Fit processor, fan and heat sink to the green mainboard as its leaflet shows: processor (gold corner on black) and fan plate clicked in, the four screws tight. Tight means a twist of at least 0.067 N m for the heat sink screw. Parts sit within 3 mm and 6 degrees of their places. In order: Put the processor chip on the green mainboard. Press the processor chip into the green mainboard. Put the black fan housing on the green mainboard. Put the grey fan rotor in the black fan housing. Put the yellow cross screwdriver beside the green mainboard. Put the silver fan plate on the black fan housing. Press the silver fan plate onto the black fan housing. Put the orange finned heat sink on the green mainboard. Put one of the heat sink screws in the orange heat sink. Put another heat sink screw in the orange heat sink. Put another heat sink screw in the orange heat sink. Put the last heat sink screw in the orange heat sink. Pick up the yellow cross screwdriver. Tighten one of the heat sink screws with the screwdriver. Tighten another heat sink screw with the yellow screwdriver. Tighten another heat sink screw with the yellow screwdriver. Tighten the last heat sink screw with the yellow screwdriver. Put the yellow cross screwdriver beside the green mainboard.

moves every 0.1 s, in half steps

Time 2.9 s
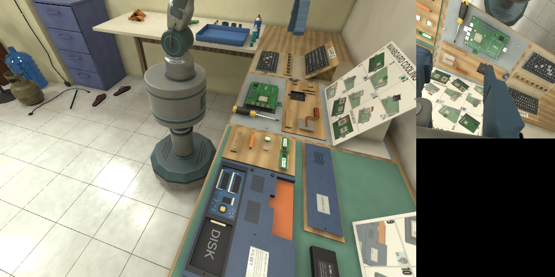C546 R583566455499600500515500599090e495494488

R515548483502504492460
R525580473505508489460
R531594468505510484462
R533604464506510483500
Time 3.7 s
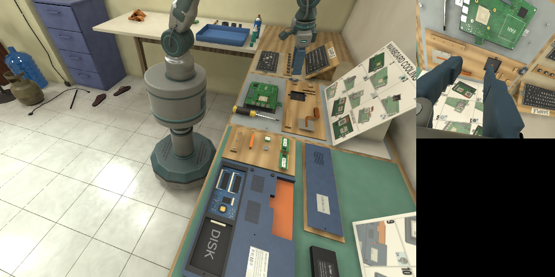C546 R595599444516598507524489596046e506499479

R513540487501506491500
R507518492
R501504498
hold
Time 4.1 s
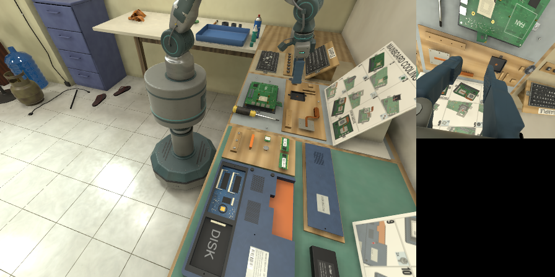C546 R597605441520598507527488596046e508500477

hold
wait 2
R495496504
R495494504
hold
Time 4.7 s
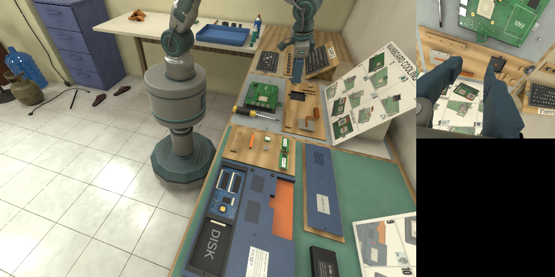C546 R596604442520598507527488596046e507500477

hold
R499498502
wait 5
R494522506
R489552507
